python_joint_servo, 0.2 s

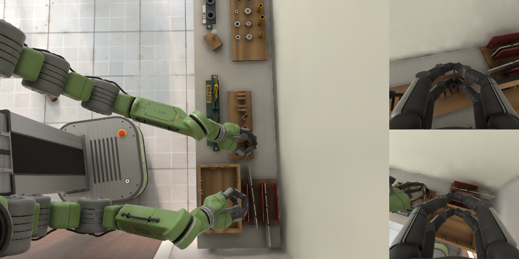R joints 12 -10 52 86 49 -108 108, 613 -245 220, 66 11 -74, 17 -99 0, 0, tips 19 -7 146, 18 6 146, -18 7 146, -18 -6 146. L joints -25 20 12 65 12 -57 109, 699 -73 61, 69 -27 -67, -37 -93 0, 0, tips 18 8 146, 18 -7 146, -18 -8 147, -18 7 147. Torso joints 744. Camera 495 -158 1261, 2 14 -99, 99 -14 0
right.servo_j([0.204, -0.167, 0.907, 1.508, 0.848, -1.880, 1.884])
right.gripper.move(0.000)
right.move_thumb(0.019, -0.007, 0.146)
right.move_index(0.018, 0.006, 0.146)
right.move_middle(-0.018, 0.007, 0.146)
right.move_ring(-0.018, -0.006, 0.146)
left.servo_j([-0.429, 0.357, 0.204, 1.129, 0.206, -0.992, 1.908])
left.gripper.move(0.000)
left.move_thumb(0.018, 0.008, 0.146)
left.move_index(0.018, -0.007, 0.146)
left.move_middle(-0.018, -0.008, 0.147)
left.move_ring(-0.018, 0.007, 0.147)
torso.move(0.744)

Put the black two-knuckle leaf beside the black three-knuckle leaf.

right.move_thumb(0.019, -0.005, 0.144)
right.move_index(0.018, 0.002, 0.145)
right.move_middle(-0.018, 0.003, 0.144)
right.move_ring(-0.018, -0.003, 0.145)
left.servo_j([-0.429, 0.356, 0.206, 1.132, 0.207, -0.995, 1.908])
left.move_thumb(0.018, -0.021, 0.128)
left.move_index(0.018, 0.032, 0.117)
left.move_middle(-0.018, 0.031, 0.118)
left.move_ring(-0.018, -0.031, 0.118)
